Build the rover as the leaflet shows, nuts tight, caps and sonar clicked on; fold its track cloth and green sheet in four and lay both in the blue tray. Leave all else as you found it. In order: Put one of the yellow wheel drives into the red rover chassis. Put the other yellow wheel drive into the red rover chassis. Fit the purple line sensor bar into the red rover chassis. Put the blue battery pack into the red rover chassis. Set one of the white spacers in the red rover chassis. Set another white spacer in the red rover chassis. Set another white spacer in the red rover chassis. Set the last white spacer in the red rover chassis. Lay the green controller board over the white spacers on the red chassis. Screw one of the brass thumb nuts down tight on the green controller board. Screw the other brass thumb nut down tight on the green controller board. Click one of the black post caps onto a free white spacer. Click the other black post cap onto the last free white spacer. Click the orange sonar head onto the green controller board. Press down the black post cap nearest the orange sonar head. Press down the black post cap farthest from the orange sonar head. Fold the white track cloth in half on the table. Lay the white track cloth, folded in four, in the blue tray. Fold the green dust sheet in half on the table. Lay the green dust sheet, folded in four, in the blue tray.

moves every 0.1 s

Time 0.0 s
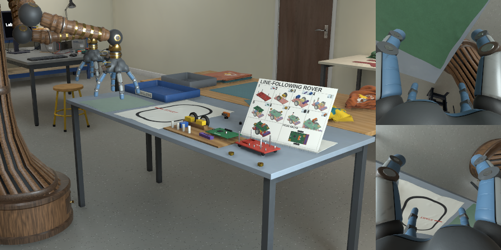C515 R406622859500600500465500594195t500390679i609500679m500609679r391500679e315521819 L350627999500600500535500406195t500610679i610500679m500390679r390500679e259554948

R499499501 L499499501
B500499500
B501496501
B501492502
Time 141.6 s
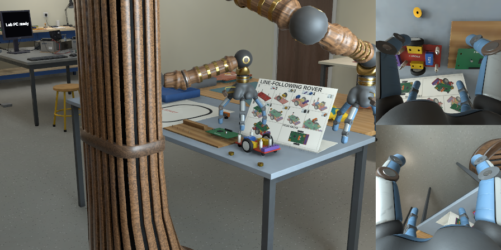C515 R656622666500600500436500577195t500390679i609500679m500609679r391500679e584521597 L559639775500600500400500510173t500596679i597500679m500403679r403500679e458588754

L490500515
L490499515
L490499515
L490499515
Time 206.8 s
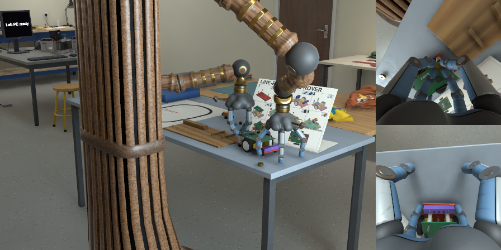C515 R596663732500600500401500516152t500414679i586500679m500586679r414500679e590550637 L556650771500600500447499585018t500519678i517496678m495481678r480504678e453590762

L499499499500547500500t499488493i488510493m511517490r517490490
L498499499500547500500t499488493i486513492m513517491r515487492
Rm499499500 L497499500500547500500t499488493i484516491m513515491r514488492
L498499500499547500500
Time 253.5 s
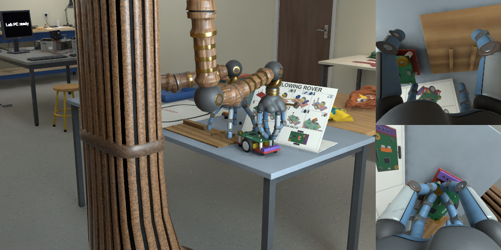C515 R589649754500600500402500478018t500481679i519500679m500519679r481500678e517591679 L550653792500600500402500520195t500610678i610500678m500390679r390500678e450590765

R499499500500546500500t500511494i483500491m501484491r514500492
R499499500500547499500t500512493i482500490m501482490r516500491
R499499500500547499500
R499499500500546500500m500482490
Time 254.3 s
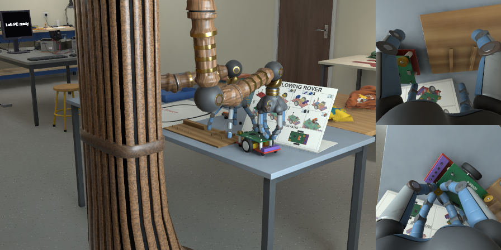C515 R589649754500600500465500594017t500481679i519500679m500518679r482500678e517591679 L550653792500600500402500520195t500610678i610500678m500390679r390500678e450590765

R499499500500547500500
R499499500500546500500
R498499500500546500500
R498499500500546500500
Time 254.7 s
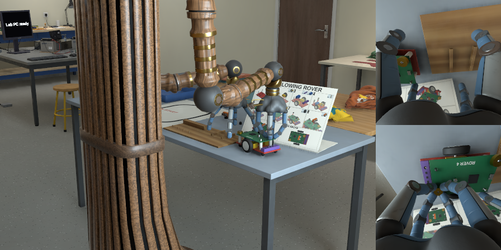C515 R589649754500600500536500593017t500481679i519500679m499518679r481500678e517591679 L550653792500600500402500520195t500610678i610500678m500390679r390500678e450590765

R499499500500546500500
R499499500500546500500
R498499500500546500500
R498499500500547500500
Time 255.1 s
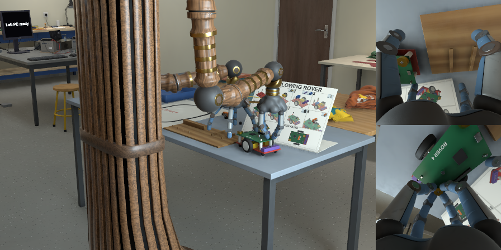C515 R589649754500600500589500546017t500481679i519500679m499518679r481500678e517591679 L550653792500600500402500520195t500610678i610500678m500390679r390500678e450590765

R499499500500547500500
R499499500500546500500
R498499500500546500500
R498499500500546500500
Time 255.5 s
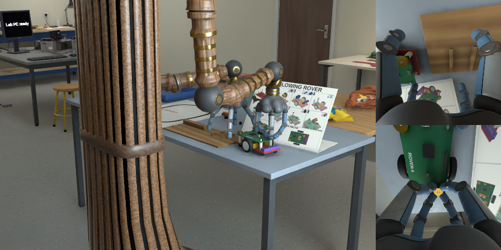C515 R589649753500600500597500476017t500481678i519500679m499518679r481500678e517591679 L550653792500600500402500520195t500610678i610500678m500390679r390500678e450590765

R499499500500546499500
R499499500500547499500
R499499500500547500500
R499499500500546500500t500512494i483500491m502482490r516499491
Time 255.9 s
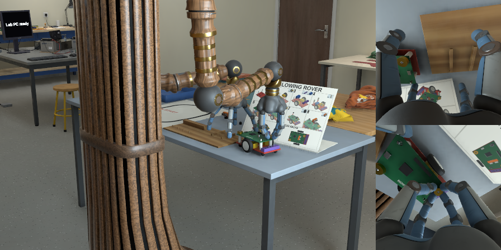C515 R589649753500600500557500418017t500481678i519500679m499519679r481500678e517591679 L550653792500600500402500520195t500610678i610500678m500390679r390500678e450590765

R499499500500546500500
R499499500500546500500
R499499500500546500500
R499499500500546500500
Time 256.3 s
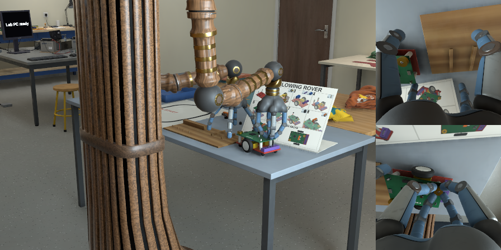C515 R589649754500600500489500401017t500482679i519500679m500519679r482500678e517591679 L550653792500600500402500520195t500610678i610500678m500390679r390500678e450590765

R499499500500533500500
R499499500500513500500
hold
hold
Rt500508496i489500494m501488493r511499494
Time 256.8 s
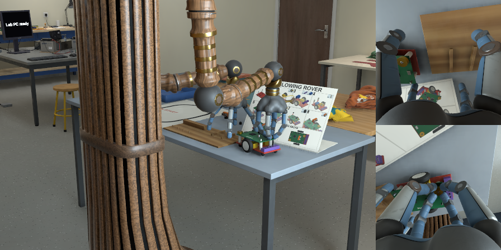C515 R589649754500600500461500408018t500481679i519500679m500519679r481500678e517591679 L550653792500600500402500520195t500610678i610500678m500390679r390500678e450590765

Rt500502499i497500499m500497499r503500499
Rt500499500i501500500m500501500r499500500
Rt500498500i501500500m500501500r499500500
Ri502500499m500502499r498500499
Rt500498499i502500499m500502499r498500499
Rt500497500i503500500m500503500r497500500
Rt500497500r498500500
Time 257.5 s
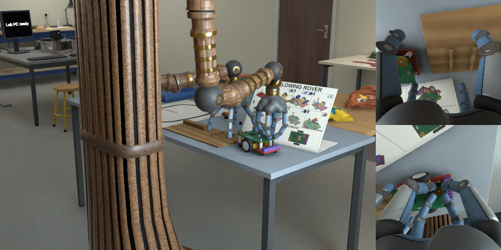C515 R589649754500600500461500408025t500478678i522500678m500522679r478500678e517591679 L550653792500600500402500520195t500610678i610500678m500390679r390500678e450590765

hold
Rm500501500r499500500
Rr499500501
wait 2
R499500500500480499500
R499500500500460500500
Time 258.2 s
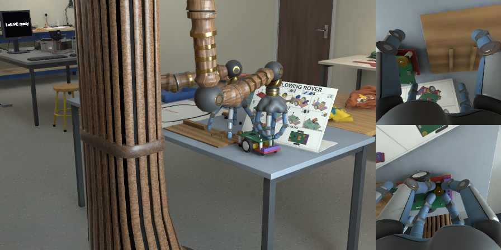C515 R589649754500600500473500404028t500476679i524500679m500524679r476500679e517591679 L550653792500600500402500520195t500610678i610500678m500390679r390500678e450590765

R499499499500454500500
R499499499500454500500
R499500500500454500500
R499500500500454500500
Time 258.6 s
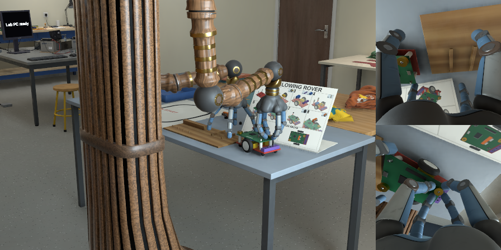C515 R589649754500600500543500410028t500476679i523500679m500524679r476500679e517591679 L550653792500600500402500520195t500610678i610500678m500390679r390500678e450590765

R499499500500454500500
R499499499500453500500
R499499499500453500500
R498500500500454500500
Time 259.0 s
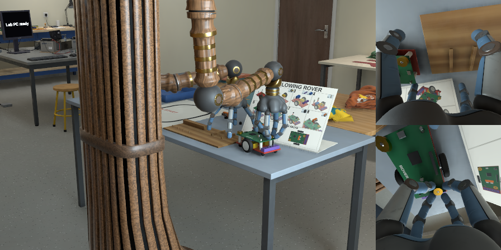C515 R589649754500600500592500461028t500476679i526503680m500524679r476500679e517591679 L550653792500600500402500520195t500610678i610500678m500390679r390500678e450590765

R498500500500454500500i498496499
R497500499499454501500i497495498
R497500499499453500500i498495499
R499499500500453500500i499499500
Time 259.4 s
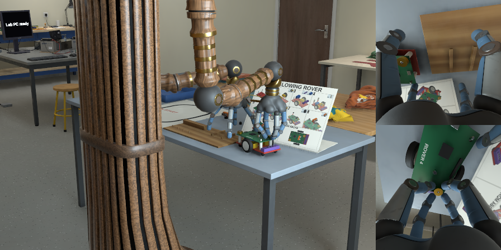C515 R589649754500600500595500531028t500476679i524500678m500524679r476500679e516591679 L550653792500600500402500520195t500610678i610500678m500390679r390500678e450590765

R500499500500454500500
R500500500500454500500i500501500
R499500500500454500500
R499499499500454500500
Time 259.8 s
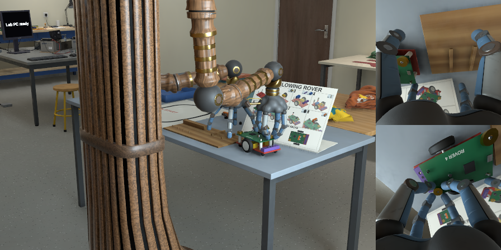C515 R589649754500600500551500586029t500476679i524500679m499525679r476500679e517591679 L550653792500600500402500520195t500610678i610500678m500390679r390500678e450590765

R498499499500454500500
R497500500499453500500m504498499
R498500500499453500500m503498499
R499499500500454500500
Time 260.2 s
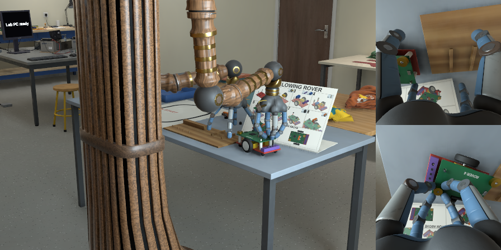C515 R589649754500600500481500598028t500476679i524500679m500524679r476500679e517591679 L550653792500600500402500520195t500610678i610500678m500390679r390500678e450590765

R499499500500454500500r499500500
R499499500500454500500m499500500
R499499499500454500500
R499500499500454500500
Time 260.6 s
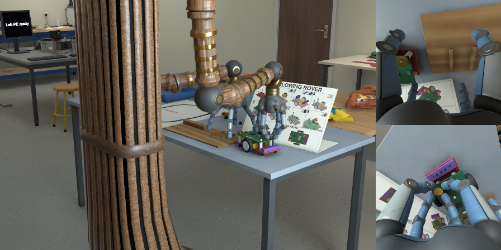C515 R589649754500600500421500562028t500476679i524500679m500524679r476500679e517591679 L550653792500600500402500520195t500610678i610500678m500390679r390500678e450590765

R499500500500454500500
R499499500500454499500
R499499500501454499500
R499499500500453500500
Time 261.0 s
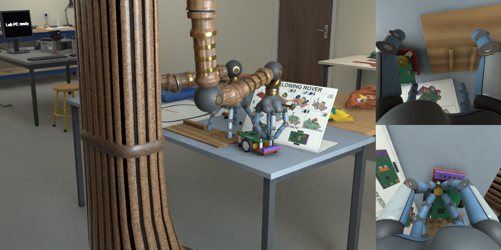C515 R589649754500600500400500495028t500476679i524500679m500524679r476500679e517591679 L550653792500600500402500520195t500610678i610500678m500390679r390500678e450590765

R499499499500459500500
R499499499500478500500
R499499500500494500500
hold
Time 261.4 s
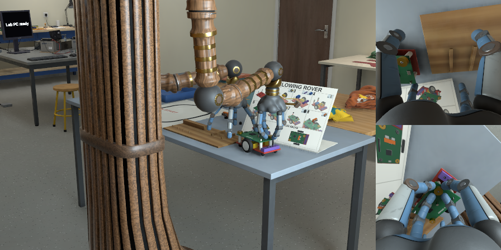C515 R589649754500600500410500457028t500476679i524500679m500524679r476500679e517591679 L550653792500600500402500520195t500610678i610500678m500390679r390500678e450590765

hold
Rt500503500i497500500m500497500r503500500
Rt500504500i496500500m500496500r504500500
Rt500505500i495500500m500495500r505500500
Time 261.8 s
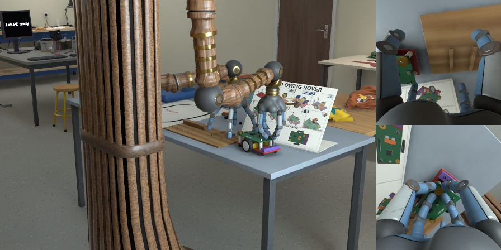C515 R589649754500600500409500458023t500479679i522500679m500522679r478500679e517591679 L550653792500600500402500520195t500610678i610500678m500390679r390500678e450590765

Rt500504500i495500500m500495500r505500500
Rt500499500i500500499m500498500r505500500
Rt500503498i495500497m500495497r504500498
Rt500508496i489500494m500489494r509500494
R499500499t500509495i486500493m500488493r511500493
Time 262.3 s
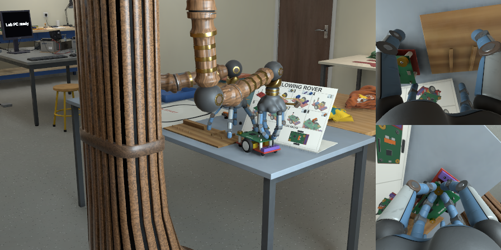C515 R589649754500600500409500458019t500481678i520500679m500519679r482500678e517591679 L550653792500600500402500520195t500610678i610500678m500390679r390500678e450590765

R499499499500506500500t500508496r510500494
R499499500500524500500i488500494
R499499500500540500500
R499499500500546500500t500508496i487501494m500488494
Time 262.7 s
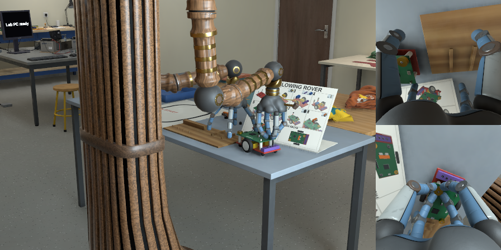C515 R589649754500600500400500491018t500481678i520499678m500519678r482500678e517591679 L550653792500600500402500520195t500610678i610500678m500390679r390500678e450590765

R499499500500546500500t500510495i485501492m500485492r513500493
R499499500500546500500t500511494i483501491m500484491r515500492
R499499500500546500500
R498499500500546500500
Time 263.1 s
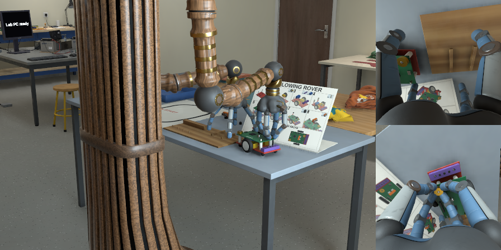C515 R589650754500600500419500558018t500481678i519500678m500519678r482500678e517591679 L550653792500600500402500520195t500610678i610500678m500390679r390500678e450590765

R498499500500547500500
R498499500500547500500
R498499500500546500500
R499499500500546500500
